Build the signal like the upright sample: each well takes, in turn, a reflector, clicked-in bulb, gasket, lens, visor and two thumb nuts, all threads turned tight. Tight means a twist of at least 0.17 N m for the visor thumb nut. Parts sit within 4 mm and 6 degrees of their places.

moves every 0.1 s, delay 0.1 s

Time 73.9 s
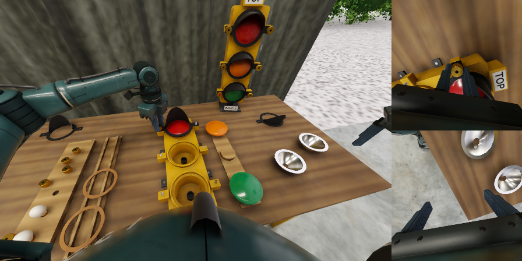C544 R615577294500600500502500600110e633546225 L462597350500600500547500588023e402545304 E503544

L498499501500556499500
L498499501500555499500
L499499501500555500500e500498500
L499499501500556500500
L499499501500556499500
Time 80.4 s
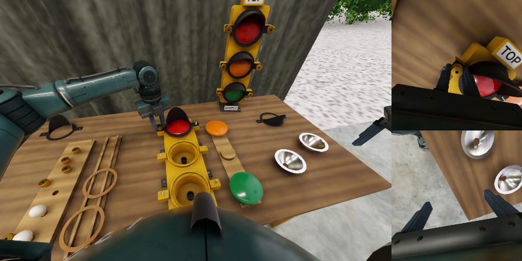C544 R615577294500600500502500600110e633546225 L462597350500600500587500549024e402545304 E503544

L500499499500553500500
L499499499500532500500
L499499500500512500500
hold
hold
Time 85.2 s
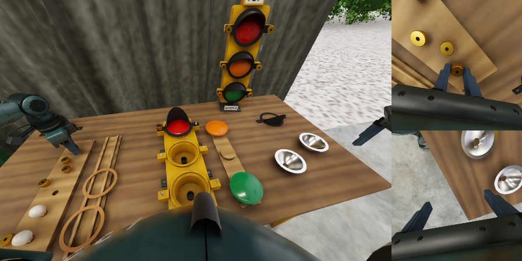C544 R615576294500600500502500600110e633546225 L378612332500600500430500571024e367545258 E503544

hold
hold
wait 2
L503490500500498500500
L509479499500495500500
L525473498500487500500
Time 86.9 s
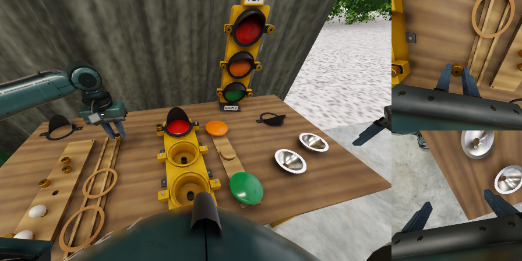C544 R615576294500600500502500600110e633545225 L432591333499600500402499478023e377542280 E503544

L553493512500469500500e531496536
L553494514500469500500e535496535
L552495516500469500500e540496534
L552495518500469500500e542497531
L552495519501469500500e545494528
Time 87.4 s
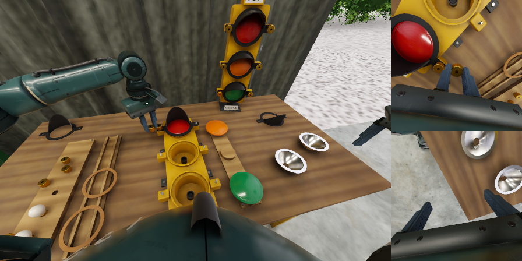C544 R615576294500600500502500600110e633546225 L461587341499600499430499428023e395540299 E503544

L550497521501469500500
L550498523501470500500
L549499524501470500500
L547501524501471500500
L536504520501478500500
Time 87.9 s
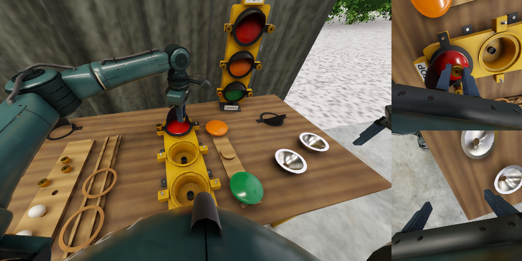C544 R615576294500600500502500600110e633545225 L489586352499600499480499402023e422538312 E503544

L523506514501485500500
L511504508500492499500
L503501503500497499500
hold
hold
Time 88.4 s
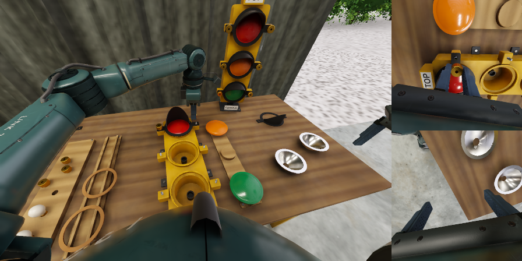C544 R615576294500600500502500600110e633545225 L498588357500600500500500400023e436539314 E503544

L504508502
L508516504
L506517503
L502512501
L500506500
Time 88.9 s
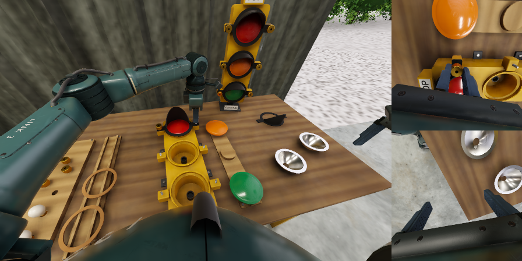C544 R615576294500600500502500600110e633545225 L500594358500600499500499400023e439541314 E503544

L500503500
hold
hold
L500502500
L500504500500504500500
L499504500500523500500e500499501
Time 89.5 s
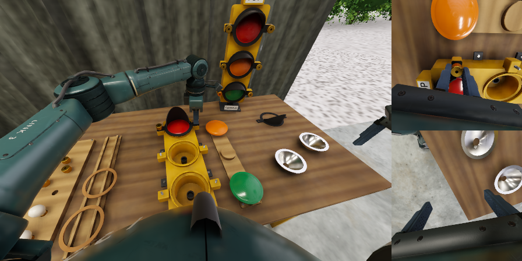C544 R615576294500600500502500600110e633545225 L500595358500600499500499400023e439543314 E503544

L499503501500544500500e500498500
L499503501500554500500
L499503501500556500500
L499503500500556500500e499501501
L499503500500556499500
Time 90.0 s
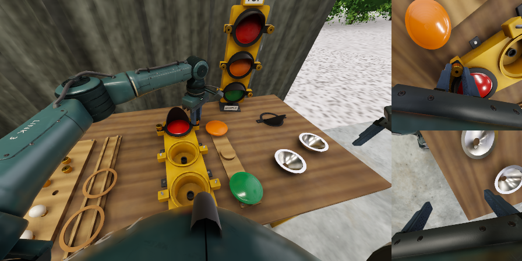C544 R615576294500600500502500600110e633546225 L500596358499600500431499427023e439543315 E503544

L499503500500557499500e499500501
L499503500500557500500
L499503500500557500500
Re500501500 L499503500500557500500e500500500
L499503500499556500500
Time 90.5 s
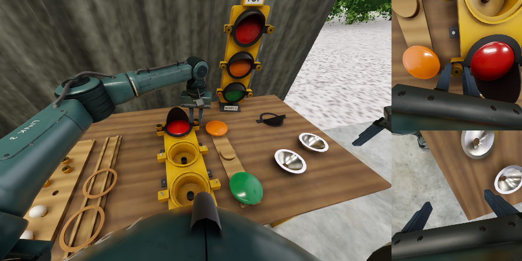C544 R615577294500600500502500600110e633546225 L500596358499600500402499522023e439543314 E503544

L499503500499556500500
L499503500500557499500e499501501
L499503500499557499500
L499503500499556500500
L499503500500556500500e499500500
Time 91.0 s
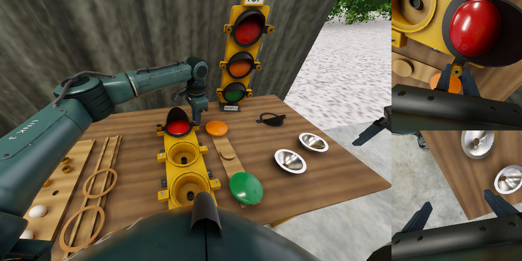C544 R615577294500600500502500600110e633546225 L500596358500600500470500595023e439543315 E503544

L499503501500556500500
L499503501500556500500
L499503501500556500500e499500500
L499503501500557500500
L499503501500557500500
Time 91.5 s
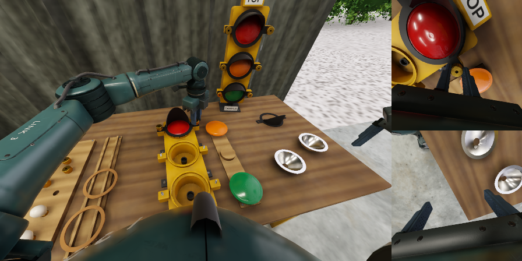C544 R615577294500600500502500600110e633546225 L500596358499600500567500574023e439543315 E503544

L499503501499556499500
L499503501499556499500e499500500
L499503501500557499500
L499503501500557500500
L499502501500553499500e498500500
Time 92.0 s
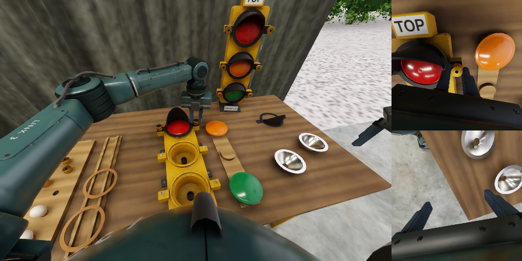C544 R615577294500600500502500600110e633546225 L500596358499600500598501480023e439543315 E503544

L499502501500533499500
L499502501500512500500
hold
hold
L499503501500500500510
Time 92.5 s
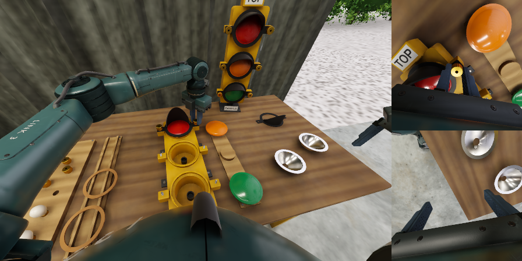C544 R615577294500600500502500600110e633546225 L500596358499600500576500435023e439543315 E503544

L499503501500496500507
L499502500500476500500
L500500500500456500500
L500499500500446500500e500499501
L500500499499444501500
